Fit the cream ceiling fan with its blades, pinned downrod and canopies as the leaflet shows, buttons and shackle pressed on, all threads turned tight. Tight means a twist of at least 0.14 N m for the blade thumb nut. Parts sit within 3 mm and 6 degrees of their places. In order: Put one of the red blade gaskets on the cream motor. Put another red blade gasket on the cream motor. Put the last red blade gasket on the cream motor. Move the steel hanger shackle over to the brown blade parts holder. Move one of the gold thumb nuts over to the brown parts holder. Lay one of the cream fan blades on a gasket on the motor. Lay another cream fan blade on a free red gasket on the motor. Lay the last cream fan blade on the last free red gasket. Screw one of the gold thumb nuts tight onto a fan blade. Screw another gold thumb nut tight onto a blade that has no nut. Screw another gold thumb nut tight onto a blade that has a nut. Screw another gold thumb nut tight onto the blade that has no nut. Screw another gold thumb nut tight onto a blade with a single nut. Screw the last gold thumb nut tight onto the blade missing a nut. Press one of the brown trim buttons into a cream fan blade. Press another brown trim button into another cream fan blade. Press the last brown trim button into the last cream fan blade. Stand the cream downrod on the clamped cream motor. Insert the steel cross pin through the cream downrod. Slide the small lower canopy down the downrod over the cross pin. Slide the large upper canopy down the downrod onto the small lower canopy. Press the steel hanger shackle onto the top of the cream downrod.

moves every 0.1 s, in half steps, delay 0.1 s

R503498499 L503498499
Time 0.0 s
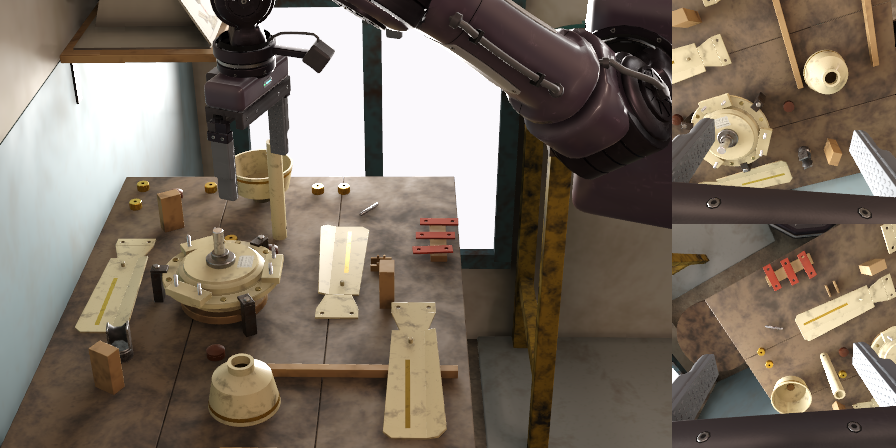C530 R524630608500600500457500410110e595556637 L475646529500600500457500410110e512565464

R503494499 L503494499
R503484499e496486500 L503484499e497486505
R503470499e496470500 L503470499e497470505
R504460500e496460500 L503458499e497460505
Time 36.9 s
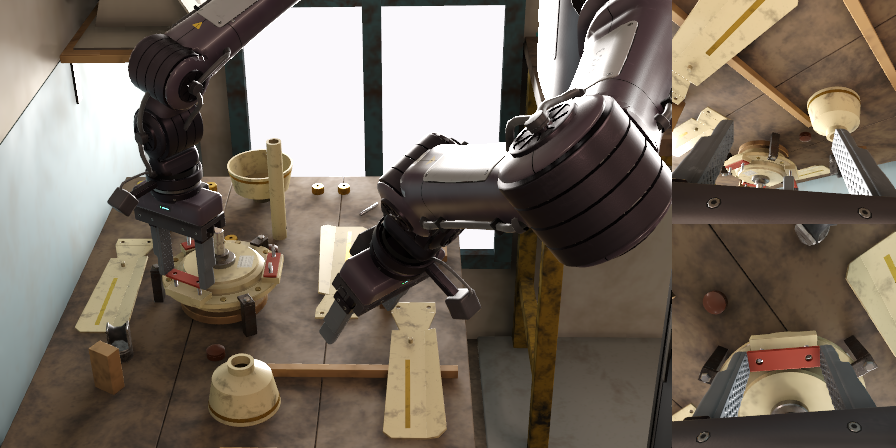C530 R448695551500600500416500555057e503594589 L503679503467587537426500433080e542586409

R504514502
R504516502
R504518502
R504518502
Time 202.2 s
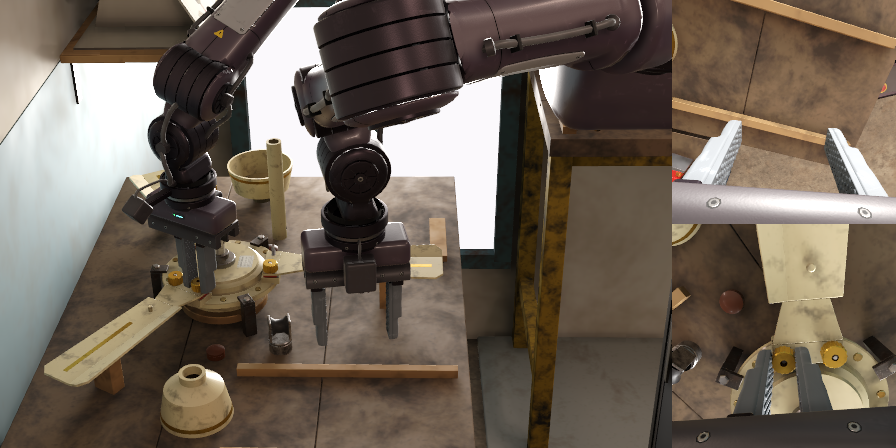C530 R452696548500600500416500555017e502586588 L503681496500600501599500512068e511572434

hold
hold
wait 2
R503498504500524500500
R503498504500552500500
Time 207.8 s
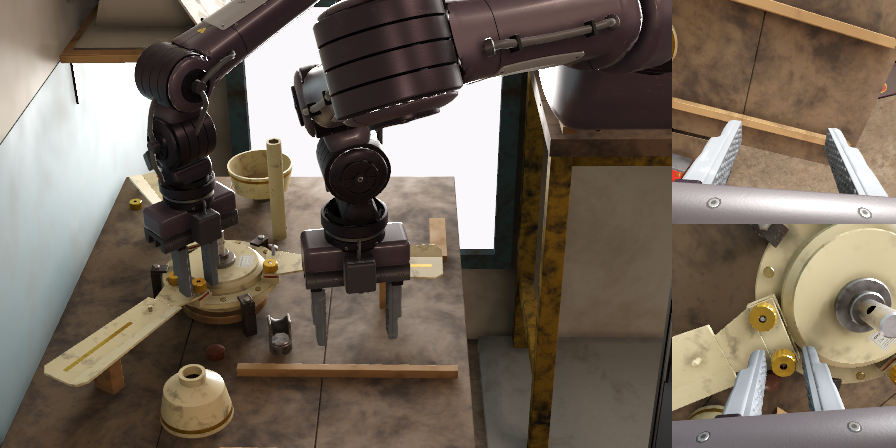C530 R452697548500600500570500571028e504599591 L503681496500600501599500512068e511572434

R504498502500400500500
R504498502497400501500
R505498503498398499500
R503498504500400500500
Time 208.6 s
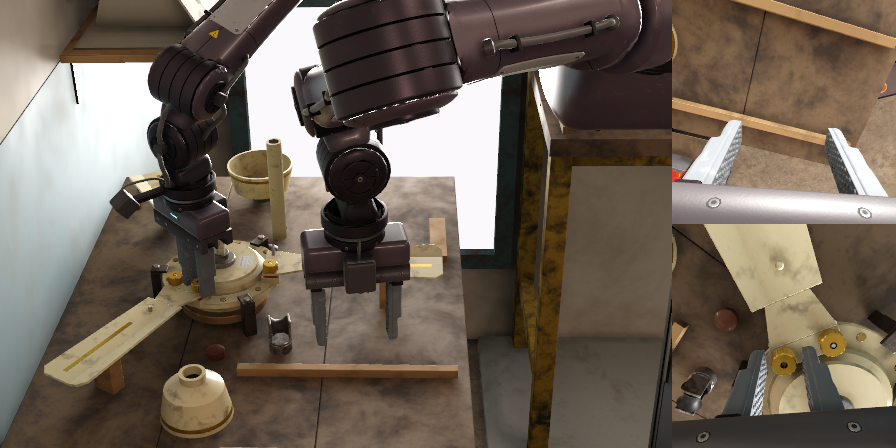C530 R452697548500600500430500571028e503589589 L503681496500600501599500512068e511572434

R504498500500400500500e501508494
R504500505500400500500e500508496
R503498504500402500481
R504498502500418500500
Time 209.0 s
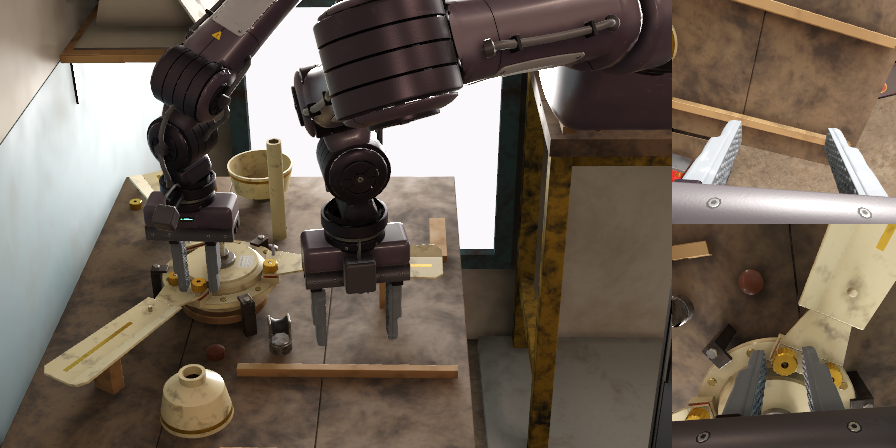C530 R452697548500600500400500501028e503588588 L503681496500600501599500512068e511573434

R503496499500440500500
R502498501500468500500
hold
hold
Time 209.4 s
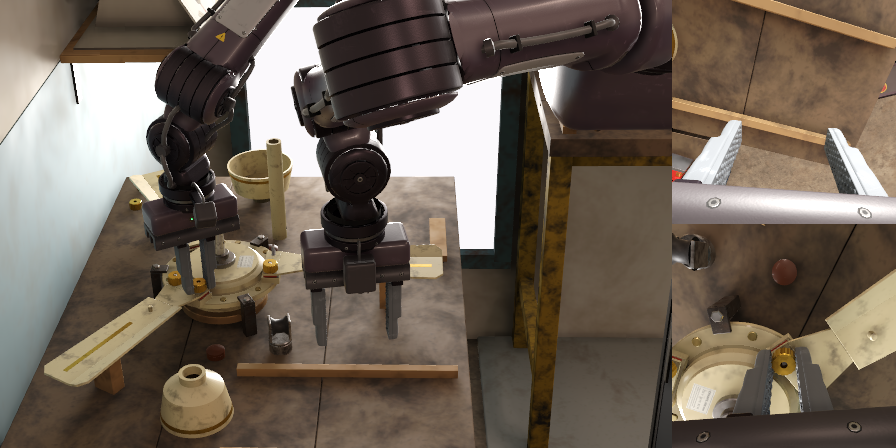C530 R452697548500600500410500456018e502585586 L503681496500600501599500512068e511572434

hold
R505498503500500500500
hold
hold
hold
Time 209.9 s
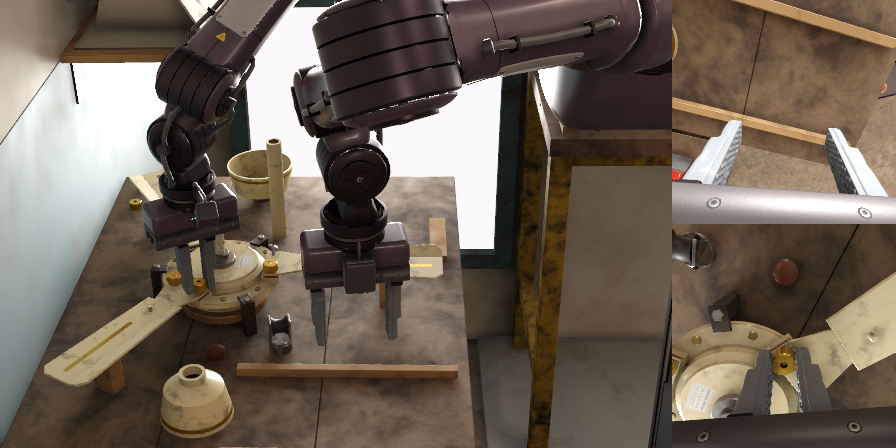C530 R452697548500600500411500455017e502585587 L502681496500600501599500512068e511573434

R505498503498524499500
R505498503500550500500
R504498502500576500500
R504498502498594499500
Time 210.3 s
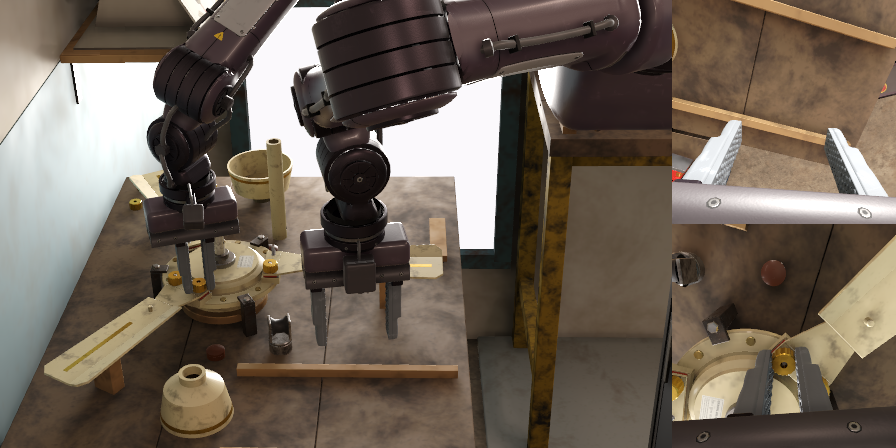C530 R452697548500600500402500480017e502586587 L503681496500600501599500512068e511573434

R504498502500600500500
R504498502500600500500
R504498502499600502500
R504498502500602500500
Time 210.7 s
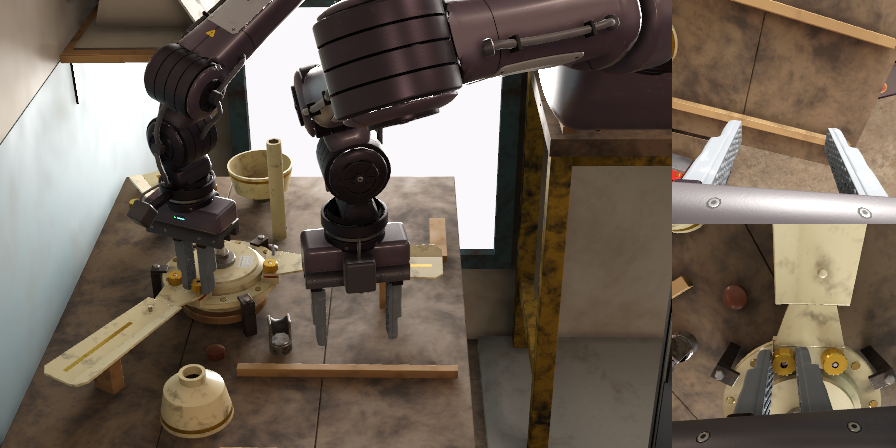C530 R452697548500600500411500545017e503592590 L503681496500600501599500512068e511572434

R504498502500602500500
R504498502499600502500
R504498502499600502500
R503498504500602500500
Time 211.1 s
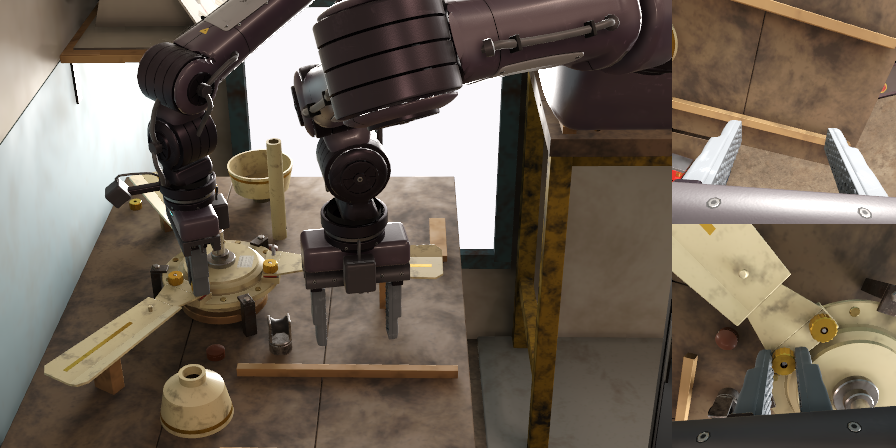C530 R452697548500600500477500597017e504597591 L503681496500600501599500512068e511572434

R503498504500602500500
R503498504500600500500
R503498504500600500500
R503498504500600500500
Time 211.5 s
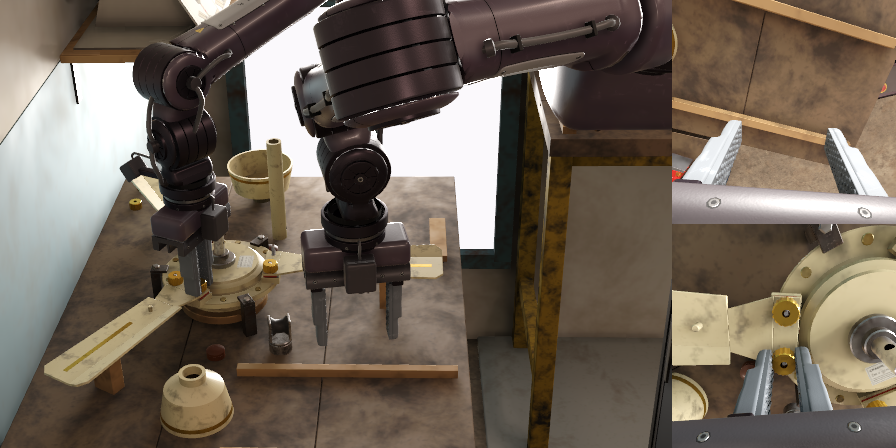C530 R452697548500600500553500585017e505602592 L503681496500600501599500512068e511572434

R503498504500600500500
R503498504502602501500
R503498504502602501500
R504498505500602500500
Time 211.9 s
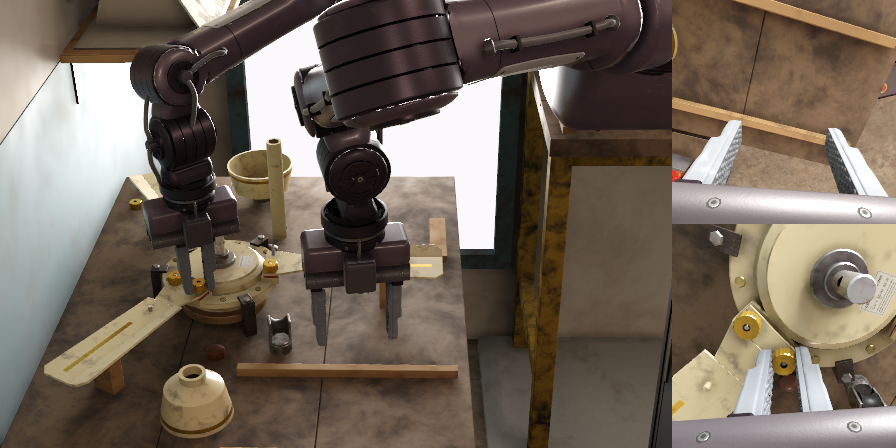C530 R452697548500600500597500523017e507606592 L503681496500600501599500512068e511572434

R504498505500600500500
R504498505500600500500
R504498505500602500500
R504498505500602500500
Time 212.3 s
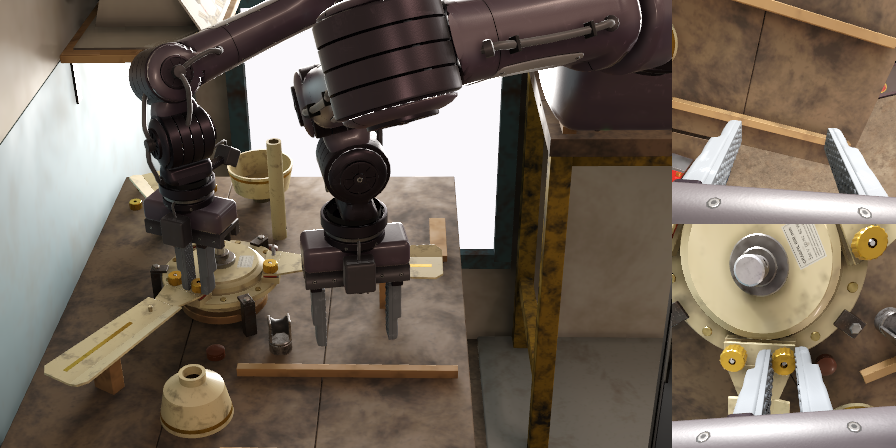C530 R452697548500600500590500457017e508609592 L503681496500600501599500512068e511573434

R504498505500600500500
R505498503500600500500
R505498503500602500500
R505498503500598500510
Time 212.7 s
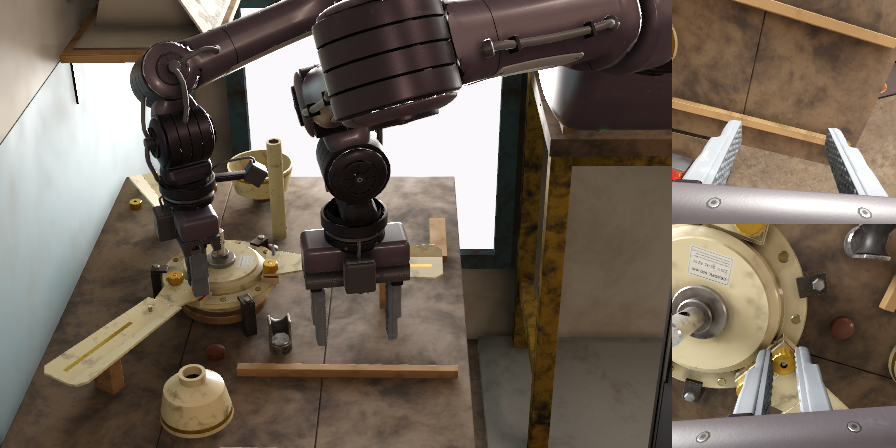C530 R452697548500600500524500403017e509613592 L503681496500600501599500512068e511572434

R505498503500580500500
R505496503500560500500
R505496503500532500500
R504498502500510500500
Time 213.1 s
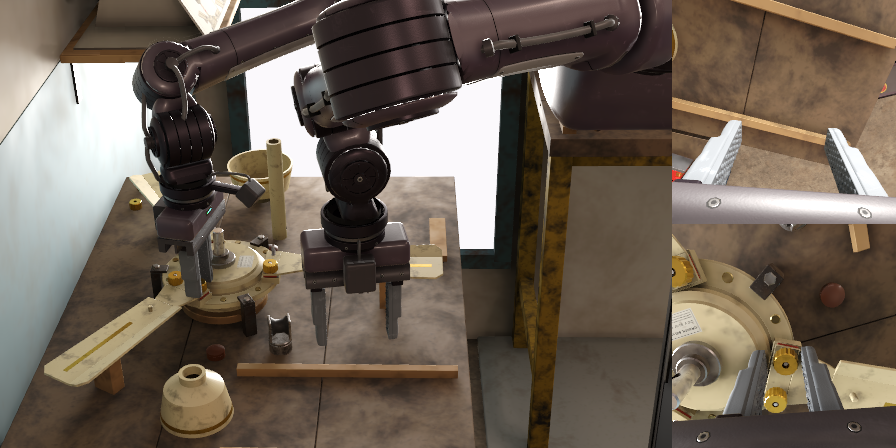C530 R452697548500600500472500404027e511615592 L503681496500600501599500512068e511572434

hold
hold
hold
hold
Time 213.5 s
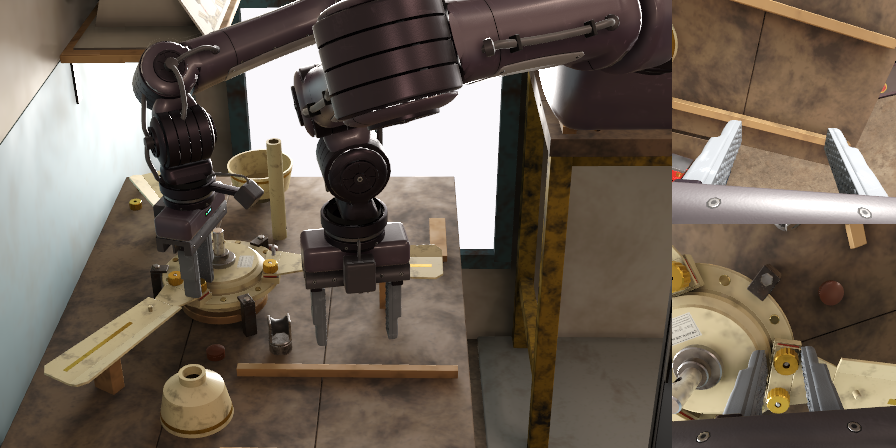C530 R452697548500600500468500405027e511615591 L503681496500600501599500512068e511573434

hold
R504498502500476500500
R504498502500448500500
R502498501500426500500
R504498502500408500500
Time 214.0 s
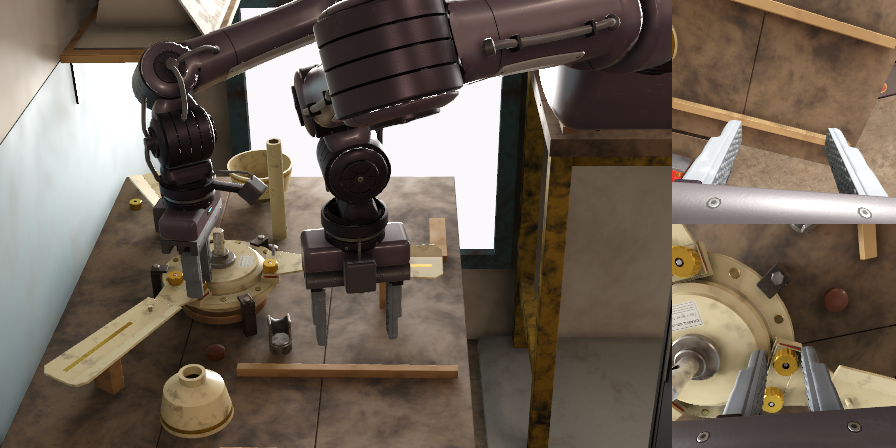C530 R452697548500600500487500401027e510615591 L503681496500600501599500512068e511573434

R504498502498402499500
R504496502498400499500
R504496502500398500500e492478498
R504498502500398500500
